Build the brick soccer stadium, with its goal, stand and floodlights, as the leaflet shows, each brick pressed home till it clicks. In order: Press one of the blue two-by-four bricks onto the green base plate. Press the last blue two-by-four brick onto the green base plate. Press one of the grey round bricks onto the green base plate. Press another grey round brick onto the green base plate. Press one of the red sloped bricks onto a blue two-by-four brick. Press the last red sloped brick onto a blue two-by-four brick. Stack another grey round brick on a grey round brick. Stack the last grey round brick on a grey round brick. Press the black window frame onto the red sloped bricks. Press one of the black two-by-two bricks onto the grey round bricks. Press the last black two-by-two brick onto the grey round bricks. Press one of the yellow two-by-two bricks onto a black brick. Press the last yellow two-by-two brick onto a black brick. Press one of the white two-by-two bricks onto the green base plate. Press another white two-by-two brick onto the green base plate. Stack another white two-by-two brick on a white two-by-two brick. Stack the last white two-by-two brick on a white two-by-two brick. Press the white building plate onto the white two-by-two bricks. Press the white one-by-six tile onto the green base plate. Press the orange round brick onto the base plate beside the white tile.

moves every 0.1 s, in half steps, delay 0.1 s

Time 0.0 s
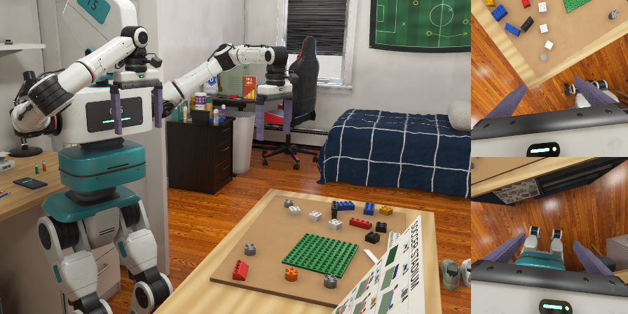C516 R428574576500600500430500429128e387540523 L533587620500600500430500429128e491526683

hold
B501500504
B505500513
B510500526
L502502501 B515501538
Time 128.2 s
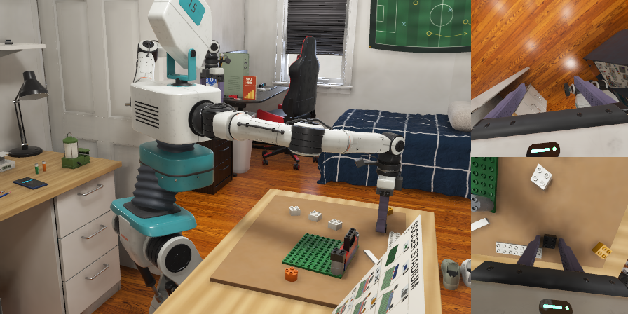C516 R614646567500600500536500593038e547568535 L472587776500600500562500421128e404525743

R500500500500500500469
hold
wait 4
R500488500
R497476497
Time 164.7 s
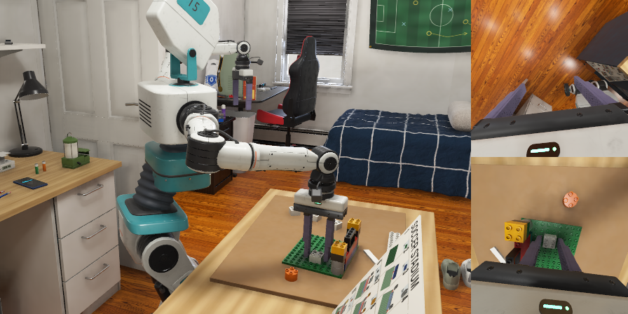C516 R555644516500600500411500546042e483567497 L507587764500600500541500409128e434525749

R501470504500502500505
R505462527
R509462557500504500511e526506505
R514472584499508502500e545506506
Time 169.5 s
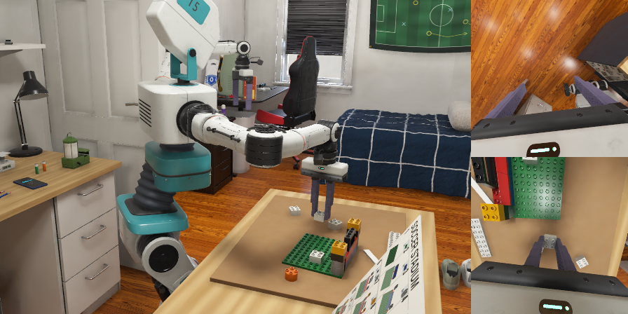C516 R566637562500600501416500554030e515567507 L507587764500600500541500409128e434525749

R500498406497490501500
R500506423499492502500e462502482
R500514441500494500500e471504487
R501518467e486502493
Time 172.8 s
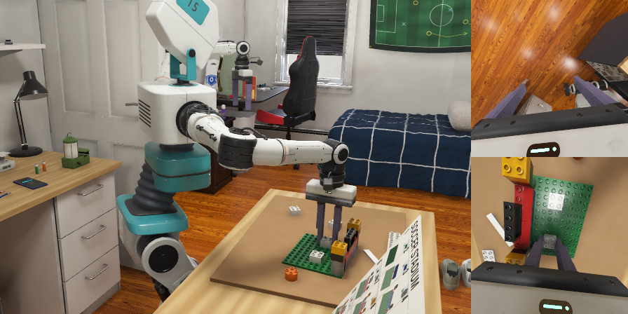C516 R566645537500600500411500546030e501567501 L507588764500600500541500409128e434526749

hold
hold
hold
hold
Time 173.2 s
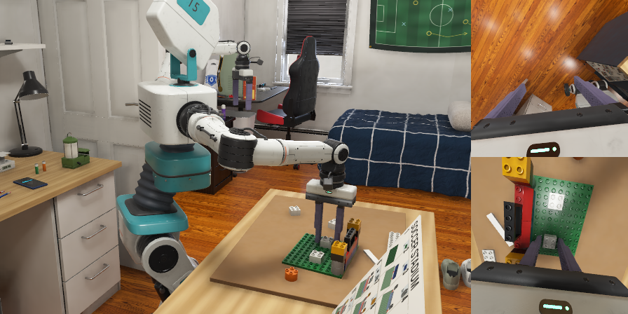C516 R566645537500600500411500546042e501567501 L507587764500600500541500409128e434526749

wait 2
R500468500
R500438500
R500420500
R501418503499502502507
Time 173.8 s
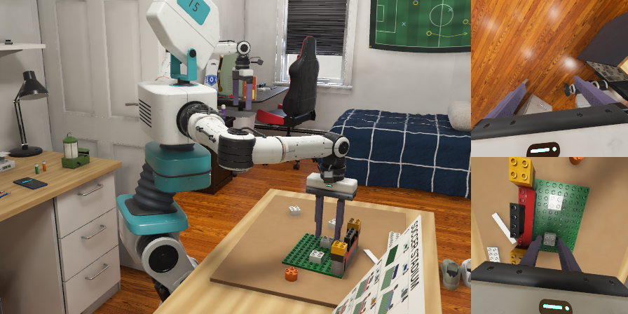C516 R566640537500600500411500546042e501567500 L507587764500600500541500409128e434526749

R508432520499508502500
R515454540500514500516
R526482565500518500500
R532508582499520502500
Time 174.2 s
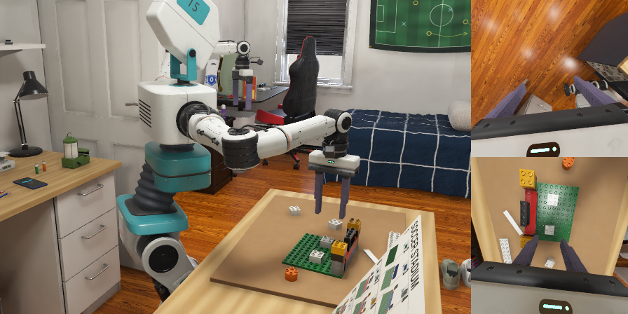C516 R568623542500600500414500551058e505567502 L507587764500600500541500409128e434526749

R534524587499522502500
R531530584500522500500e563500538
R528532576501520498500e553496536 Le500496500
R524534564501516498500
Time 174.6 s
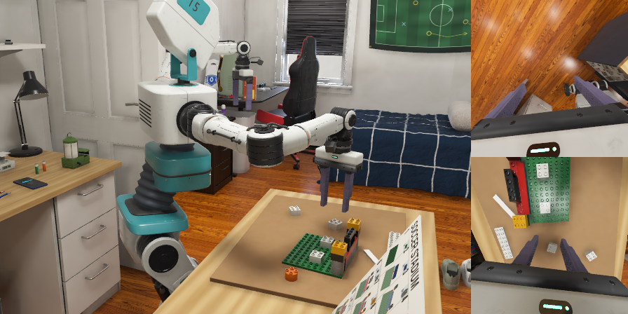C516 R575627560499600500423500564058e520567510 L507587764500600500541500409128e434525749

R519536547501514498500
R512538532502512501500
R507532517
R501524504501502498500
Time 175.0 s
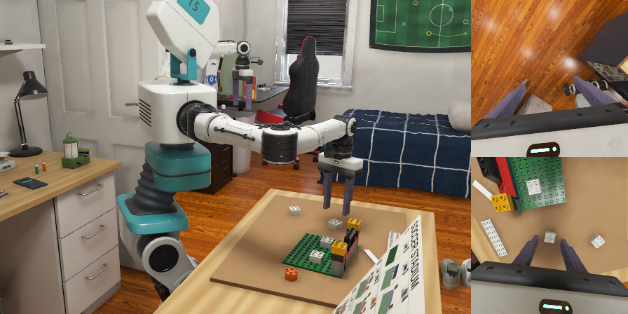C516 R579635571499600500431500573058e528568516 L507587764500600500541500409128e434525749

R500516500
R501510498
hold
hold
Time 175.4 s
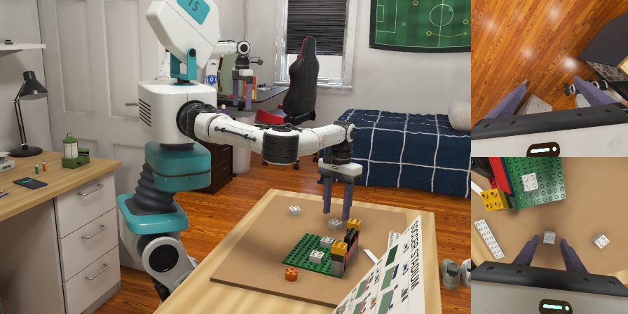C516 R579639571500600500432500573058e528568516 L507587764500600500541500409128e434525749

hold
R500512500
R500524500500498500490
R500528500
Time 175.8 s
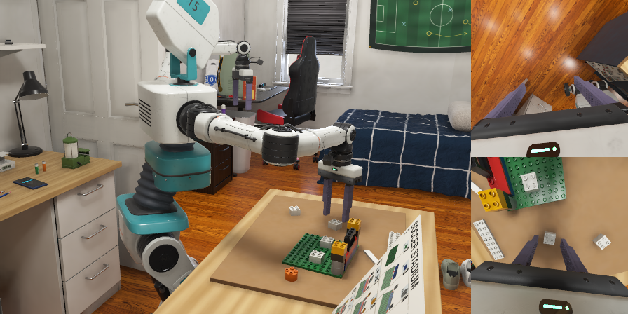C516 R579641571500600500432500573058e528569516 L507587764500600500541500409128e434525749

R502526501
R500520500
R500514500
hold
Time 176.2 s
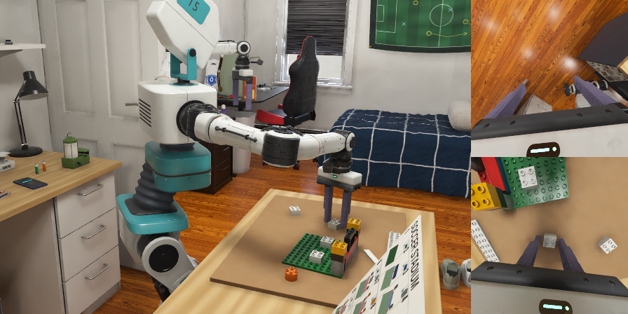C516 R579646571500600500431500573048e528570517 L507587764500600500541500409128e434525749

hold
R500500500500500500460
R500500500500500500460
R500500500500500500460
hold
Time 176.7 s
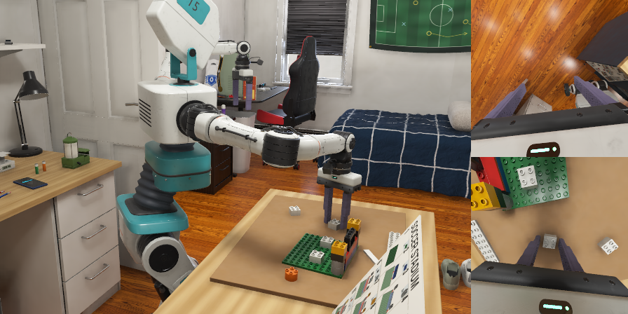C516 R579646571500600500431500573045e528570517 L507587764500600500541500409128e434525749

R500500500500500500466
hold
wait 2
R500488500
R498476495
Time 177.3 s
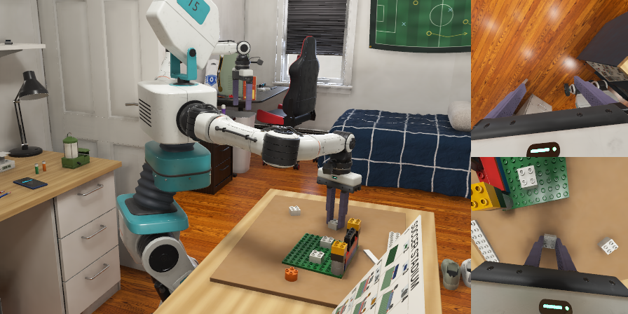C516 R579646571500600500431500573030e528570517 L507587764500600500541500409128e434525749

R489466471500492500500
R479460441500482500500
R468460418500474500500
R462466405499472502500
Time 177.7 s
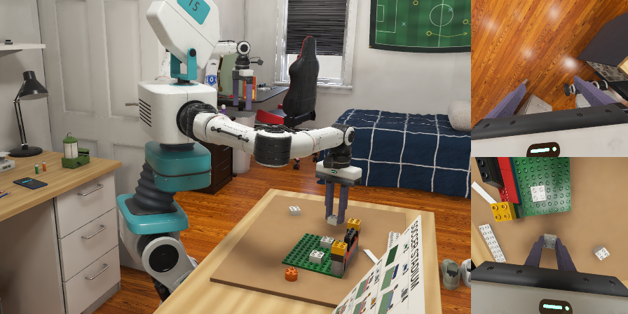C516 R577639565501600500427500568030e523568512 L507587764500600500541500409128e434525749

R464472406499474502500
R467478416499478502500
R472488430499482502500e446502474
R479500446500484500500e458504481
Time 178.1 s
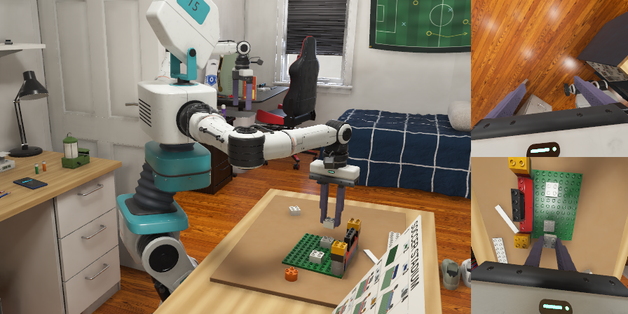C516 R568632543500600500414500551030e507566503 L507587764500600500541500409128e434525749

R488512468e476502489
R496518488e495500496
R500518500497500501500e502500501
R501510503e503500499
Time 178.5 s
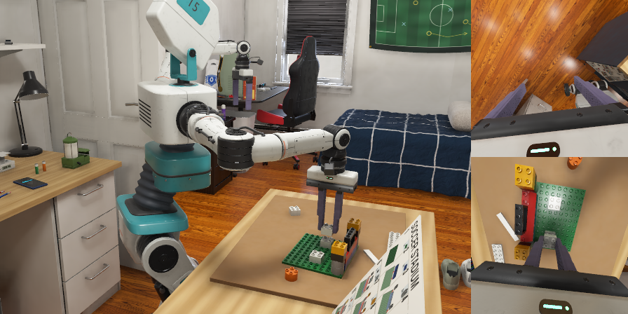C516 R566635537500600500411500546030e501567500 L507587764500600500541500409128e434525749

R500504500500500500500e500500500
Re498502499
R500500500
hold
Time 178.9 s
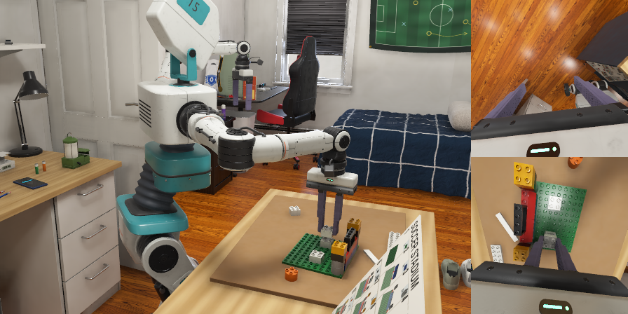C516 R566636537500600500411500546030e501567500 L507587764500600500541500409128e434525749

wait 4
R500506500
R502510501
R502510501
R500508500
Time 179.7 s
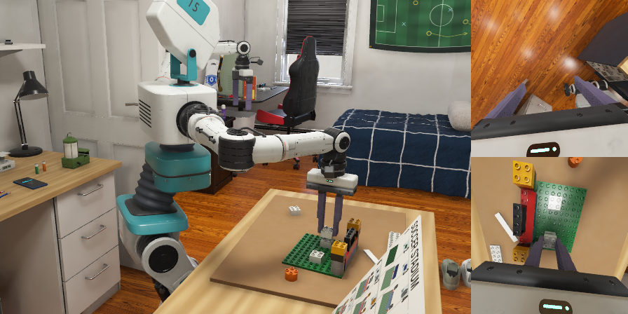C516 R566637537500600500411500546030e501567500 L507587764500600500541500409128e434525749

R500508500
R500508500
R500508500
R500508500
